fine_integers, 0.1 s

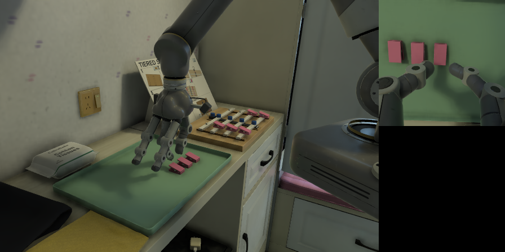R 431 293 72, 0 0 -100, -47 88 0, 22, tips 0 -24 176, 30 125 157, 0 21 178, -30 125 157. Base. Camera -228 649 418, 80 -49 -34, -51 -86 2
43094,29318,7162,7640,-30451,48,2178,0,-2383,17580,3034,12491,15670,0,2125,17798,-3034,12460,15697,0,0,0

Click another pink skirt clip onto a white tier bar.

43132,29194,6049,7649,-30449,37,1743,0,-1983,17580,3034,12417,15665,0,1725,17798,-3034,12449,15715,-3,2,-2
